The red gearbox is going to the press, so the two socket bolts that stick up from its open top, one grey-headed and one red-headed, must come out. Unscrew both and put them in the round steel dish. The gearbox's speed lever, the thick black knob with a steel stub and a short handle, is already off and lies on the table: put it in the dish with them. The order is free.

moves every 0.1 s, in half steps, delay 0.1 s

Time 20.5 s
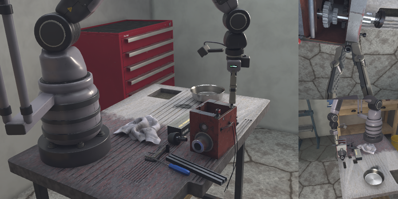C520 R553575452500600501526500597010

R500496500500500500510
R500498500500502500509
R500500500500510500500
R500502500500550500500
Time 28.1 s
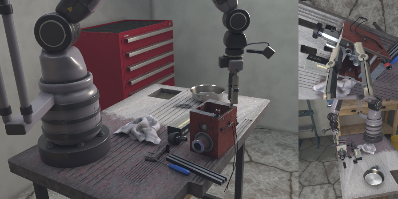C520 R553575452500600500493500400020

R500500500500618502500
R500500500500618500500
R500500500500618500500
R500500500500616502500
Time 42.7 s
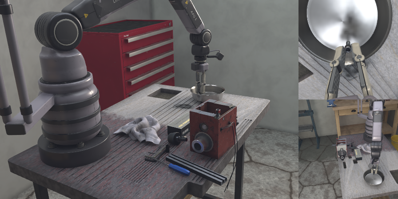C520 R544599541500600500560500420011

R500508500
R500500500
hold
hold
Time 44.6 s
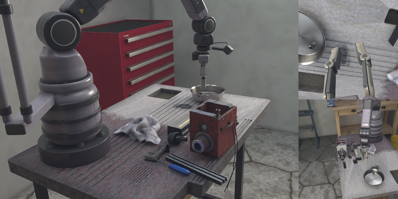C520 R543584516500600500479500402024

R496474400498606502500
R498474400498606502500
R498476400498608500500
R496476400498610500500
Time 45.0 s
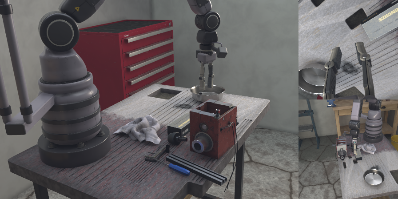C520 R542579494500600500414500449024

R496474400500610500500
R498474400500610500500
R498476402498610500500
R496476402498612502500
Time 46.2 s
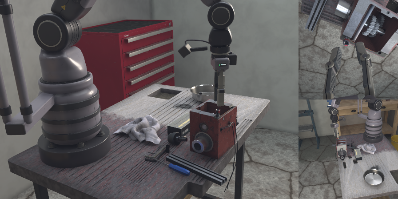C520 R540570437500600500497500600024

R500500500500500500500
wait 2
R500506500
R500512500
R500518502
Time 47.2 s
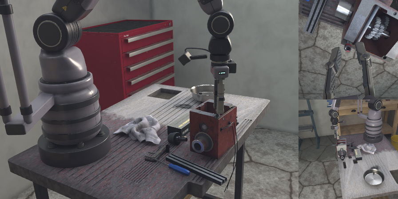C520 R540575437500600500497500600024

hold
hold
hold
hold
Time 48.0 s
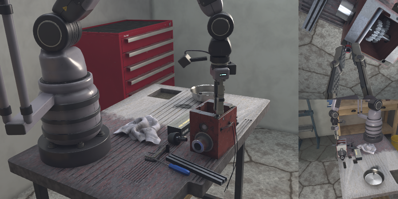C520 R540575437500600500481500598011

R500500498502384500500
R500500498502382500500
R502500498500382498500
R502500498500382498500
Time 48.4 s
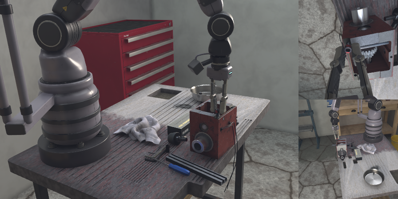C520 R540575437499600501412499548011

R502500496500382498500
R504500496500382498500
R504500496500382498500
R504500496500382498500
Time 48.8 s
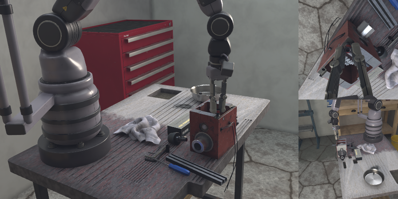C520 R540575437499600501408499462011

R506500498500382498500
R506500498500384496500
R506500498502382496500
R506500498500382498500
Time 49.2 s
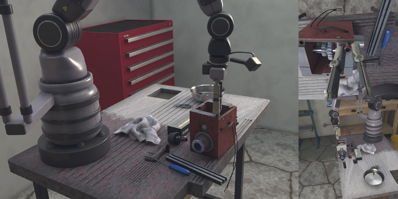C520 R539575437499600500472500404011

R506500500500384498500
R506500500502382496500
R506500500502382496500
R506498502500382498500
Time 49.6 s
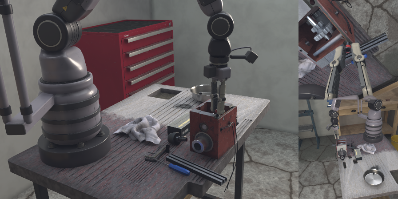C520 R539575437499600500558501419011

R506498502500382498500
R504498502502382498500
R504496502502382498500
R504496502502384498500
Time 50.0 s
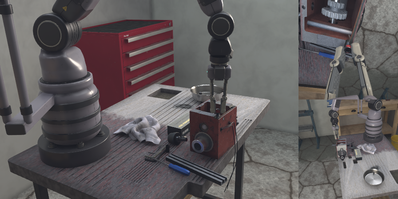C520 R540575437499600500600501495010

R502496502502384498500
R502496502502382498500
R502494502500390498500
R502494502500432498500
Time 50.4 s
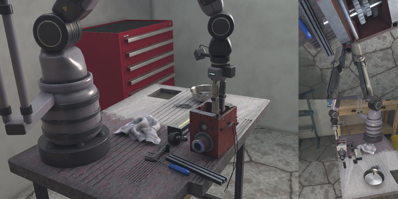C520 R540575437499600500566500575010

hold
hold
R502494500500500500500
hold
hold
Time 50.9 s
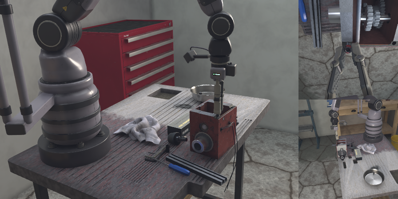C520 R540575437499600500541500591010

R500498500500500500510
R500500500500508500509
R500500500500550500500
R500500500500596500500
R500500500500614500500
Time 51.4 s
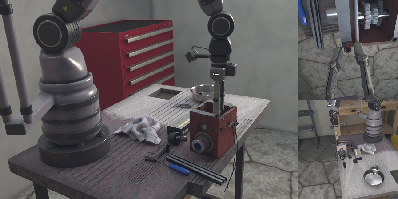C520 R540575437500600500555500584020

R498500500500616500500
R498500500500618500500
R500500500500618502500
R500500500500618502500
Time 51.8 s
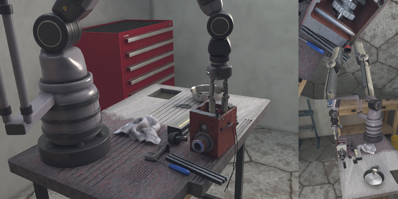C520 R540575437500600500599500510020

R500502500500618500500
R500502500500616500500
R500500500500616502500
R500500500500618502500
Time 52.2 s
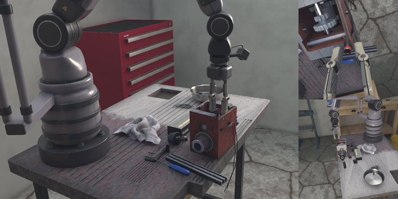C520 R540575437500600500570500429020

R500500500500618502500
R500500500500616500500
R500500500498618500500
R500500500500618502500
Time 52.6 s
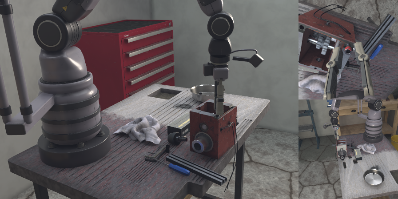C520 R540575437500600500488500401020

R500500500500618500500
R500500500500616500500
R500500500500616502500
R500500500500618502500
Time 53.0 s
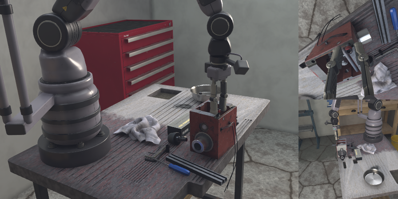C520 R540575437500600500415500448020

R500500500500618500500
R500500500498618500500
R500500500498618502500
R500500500500618500500
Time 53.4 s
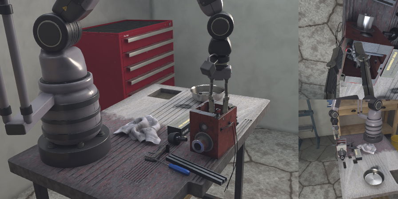C520 R540575437500600500406500534020

R500500500500616500500
R500500500500618500500
R500500500500602500480
R500498500500518500500
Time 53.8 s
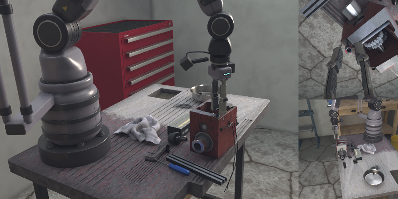C520 R540575437500600500468500595020

R500498500500428500500
R500500500500390500500
R500500498500382500500
R500500498500382498500
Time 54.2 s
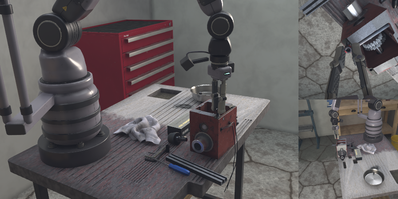C520 R540575437500600500443499582011

R500500498500380498500
R502500498500380500500
R502500498500382500500
R502500496500382498500
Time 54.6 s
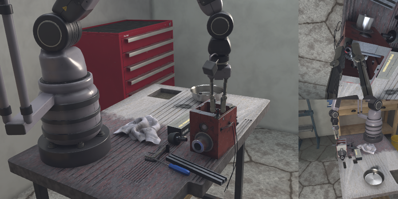C520 R540575437499600500400499506011

R502500496500382498500
R504500498500382498500
R504500498500382498500
R504500498500380498500
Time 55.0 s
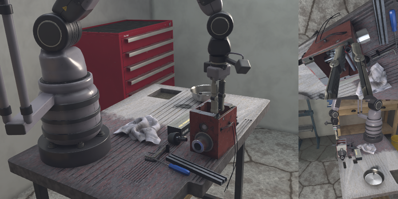C520 R540575437499600500433500426011

R504500498500380498500
R504500498502382498500
R506500500502382498500
R504500500500382498500
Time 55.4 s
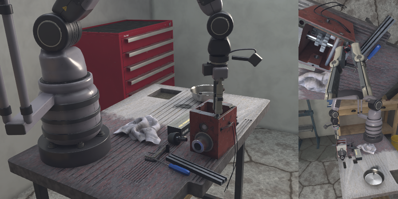C520 R539575437499600500517501401011

R504500500500380496500
R504500500502380498500
R504498502500382498500
R504498502500382498500
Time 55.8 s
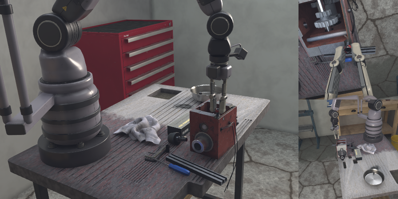C520 R540575437499600500588501452011

R504498502502382498500
R502498502502382498500
R502496502502380498500
R502496502500380498500
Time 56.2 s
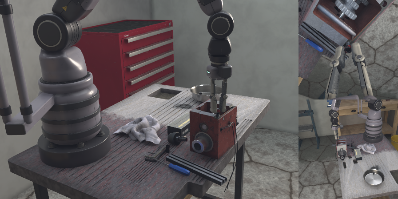C520 R540575437500600500592500538011

R502496502500390498500
R502496500502432500500
hold
R500496500
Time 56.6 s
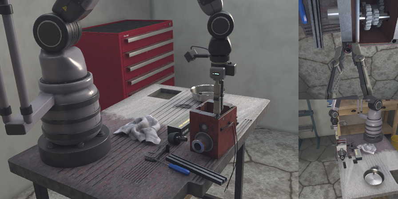C520 R540575437499600500542500591011

R500496500500500498500
hold
R500496500500500500500
R500496500500500500510
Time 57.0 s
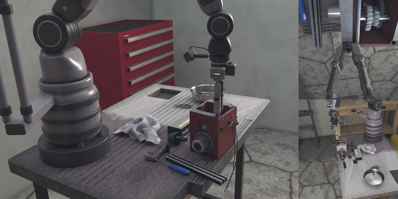C520 R540575437500600500541500591011

R500498500500500500509
R500500500500508500500
R500502500500550500500
R500502500500594502500
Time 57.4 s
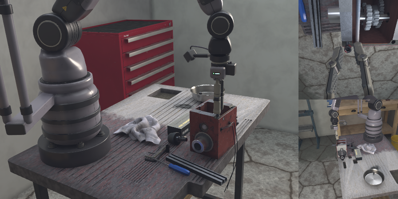C520 R540575437500600500543500590020

R500500500500614502500
R500500500500618500500
R500500500500616500500
R500500500500616502500
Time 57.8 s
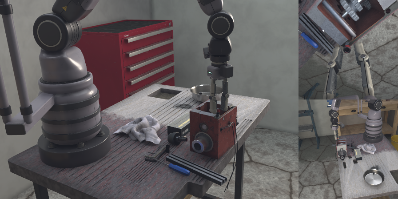C520 R540575437500600500595500532020

R500500500500618502500
R500500500498618502500
R500500500498618502500
R500500500500618500500
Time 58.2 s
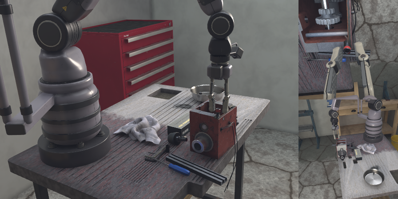C520 R540575437500600500584500446020

R500500500500618500500
R500500500500618500500
R500500500500618500500
R498500500500616502500
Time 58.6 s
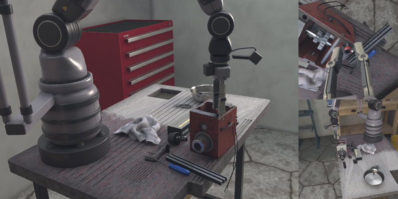C520 R540575437500600500510500401020

R500500500500618502500
R500500500500618500500
R500500500500616500500
R500500500500618500500
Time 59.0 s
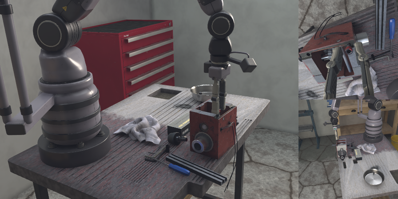C520 R540575437500600500428500430020

R500500500500618502500
R500500500500616502500
R500500500498618500500
R500500500498618500500
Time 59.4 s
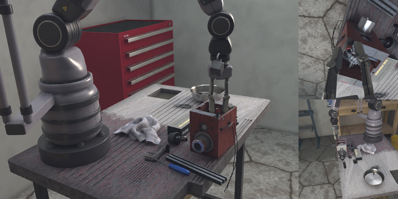C520 R540575437500600501401499512020

R500500500500618500500
R500500500500618500500
R500500500500618502500
R500500500500600502480
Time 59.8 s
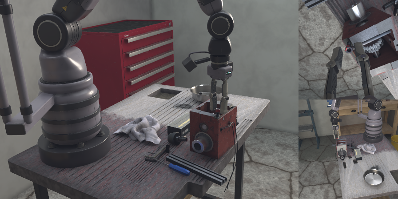C520 R540575437500600500448500585020

R500500500500518500500
R500500500500430498500
R500500500500390498500
R500500498500382500500
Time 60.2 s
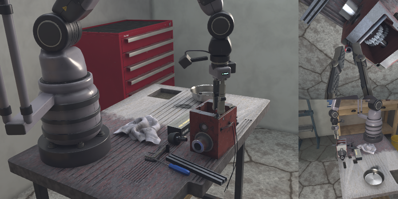C520 R540575437500600501462499592011

R500500498500382500500
R500500498500380498500
R502500498500380498500
R502500498500382498500
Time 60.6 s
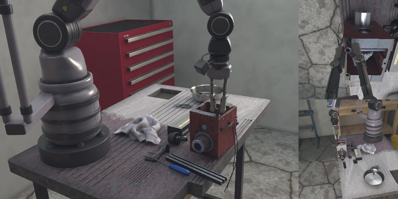C520 R540575437500600500404500528011

R502500496500382498500
R504500496500382498500
R504500498500382498500
R504500498500382498500
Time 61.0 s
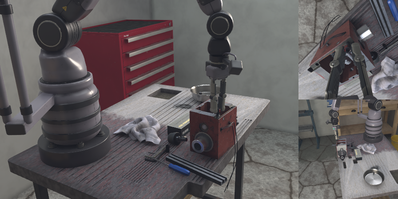C520 R540575437499600501418500443011

R504500498500380498500
R504500498500380498500
R504500498500382498500
R506500500500380498500
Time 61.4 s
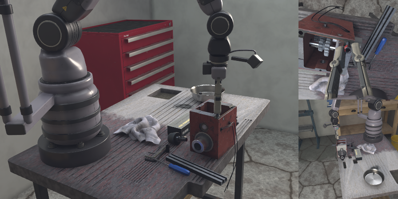C520 R539575437499600500494500400011

R506500500502380498500
R504500500502382498500
R504498500502382496500
R504498502500382498500
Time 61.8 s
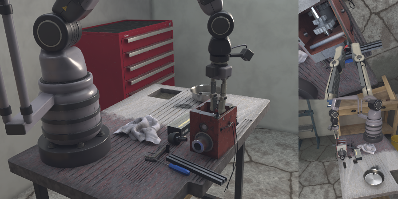C520 R540575437499600500574501433011

R504498502500382498500
R504498502502380498500
R502496502502382498500
R502496502502382498500
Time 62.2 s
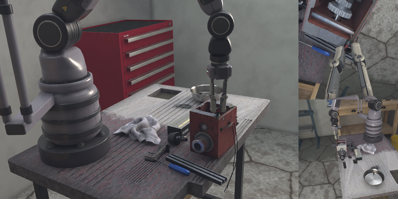C520 R540575437499600500599501517011

R502496502502380498500
R502496502500390498500
R502496500500432498500
R500496500500476500500
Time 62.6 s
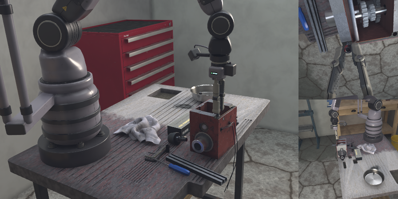C520 R540575437500600500550500586011

hold
hold
R500498500500500500510
R500500500500508500509
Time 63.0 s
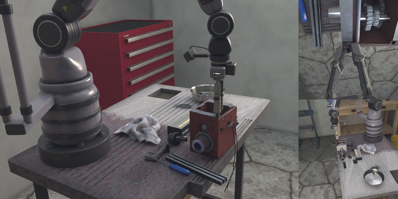C520 R540575437500600500541500591011

R500500500500550500500
R500500500500594500500
R500500500500614500500
R500500500500618500500
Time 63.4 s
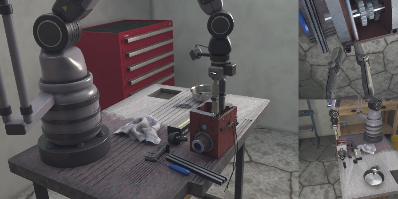C520 R540574437500600500571500570020

R500500500500618502500
R500500500500616502500
R500502500500616500500
R500500500500618500500
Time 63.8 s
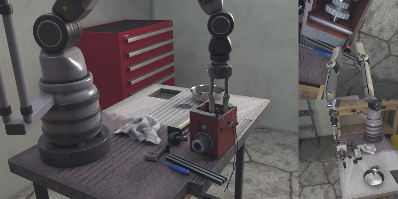C520 R540574437500600500599500488020

R500500500500618502500
R500500500500616502500
R500500500500618500500
R500500500500618500500
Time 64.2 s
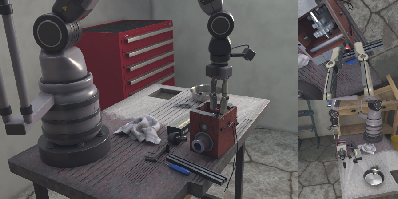C520 R540575437500600500553500415020

R500500500500618502500
R500500500500618502500
R500500500500618502500
R500500500498618500500
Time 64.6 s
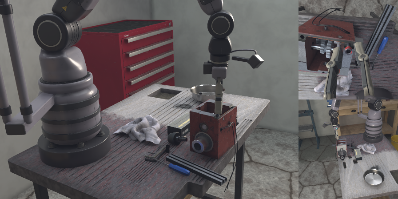C520 R540575437500600500466500406020

R500500500498618500500
R500500500500616500500
R500500500500616500500
R500500500500618500500
